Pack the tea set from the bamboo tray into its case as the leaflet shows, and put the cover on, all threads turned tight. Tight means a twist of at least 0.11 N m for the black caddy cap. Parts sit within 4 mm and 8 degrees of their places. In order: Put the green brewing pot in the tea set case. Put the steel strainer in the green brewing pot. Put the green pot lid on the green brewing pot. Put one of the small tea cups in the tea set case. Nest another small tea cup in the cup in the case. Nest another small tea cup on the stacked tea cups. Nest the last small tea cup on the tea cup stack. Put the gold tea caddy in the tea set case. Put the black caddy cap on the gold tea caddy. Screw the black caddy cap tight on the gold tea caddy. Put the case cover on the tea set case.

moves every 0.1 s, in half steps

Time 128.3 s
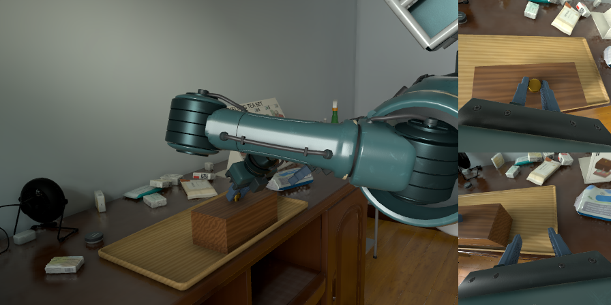C513 R544589529429564531540500592054e647532546 L502589491459574554580501560030e490527399

L500500500
hold
hold
hold
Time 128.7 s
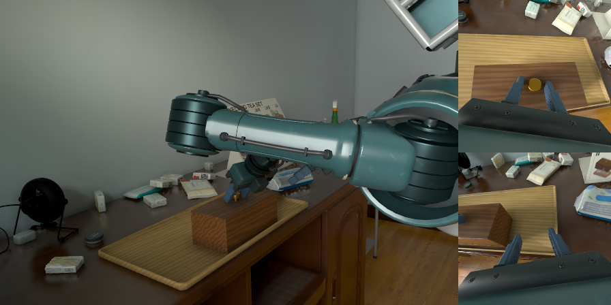C513 R544589529429564531540500592054e647532546 L502589491458574554580501560042e490527399

L500480500
L498458494
L486450471499496498500e498464465
L472454442497490499500
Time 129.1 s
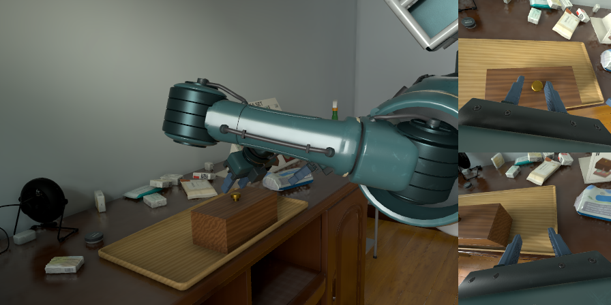C513 R544589529429564531540500592054e647532546 L500582489458574553579501561042e490522395

L459472419497486499500
L455490406499484498538
L452500398497482499500e496498402
L452500396497482499500e504500401
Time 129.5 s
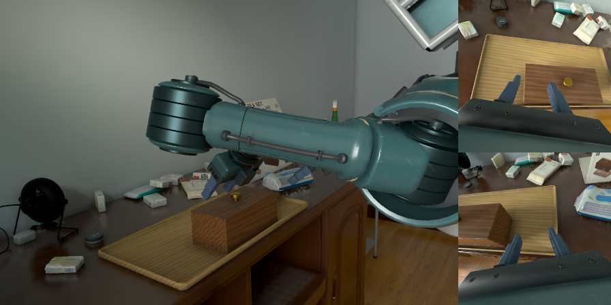C513 R544589529429564531540500592054e647532546 L490578467453575546570501571060e488521376

L450500399497482499500e509506396
L451502401497482499500e514514400
L455506406497482499500e519516409
L461508416497484499500
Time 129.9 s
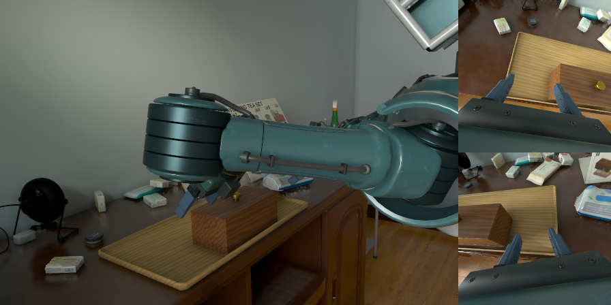C513 R544588529429564531540500592054e647532546 L481579448449576540562501579080e492523354

L471508440497490499500
L481510464497494499500
L492508484
hold
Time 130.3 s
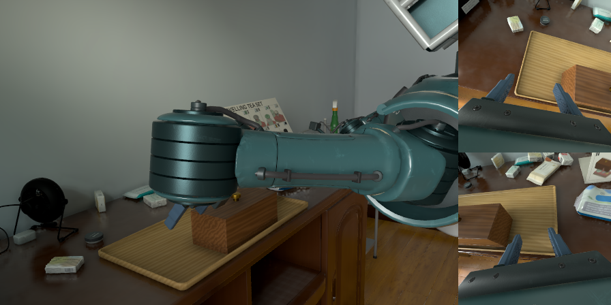C513 R544589529429564531540500592054e647532546 L477581439447577536558501582080e494526345

hold
hold
hold
hold
